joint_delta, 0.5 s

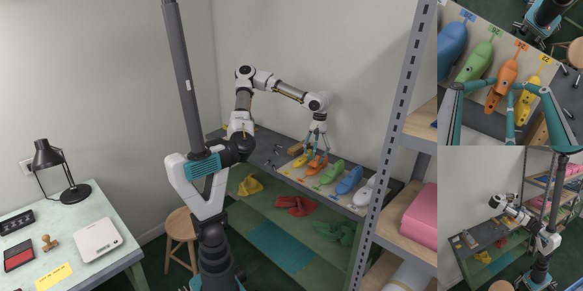R joints 133 29 69 128 58 75 16, 30 -599 62, -3 11 -99, 99 12 -2, 27, tips 0 -40 200, 9 5 200, -7 5 199. Torso joints 238. Base. Camera -764 304 813, 78 -39 -49, -49 -87 -9

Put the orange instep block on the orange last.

R498510508492501497500485t500508499i496493498m504495498 B500500500
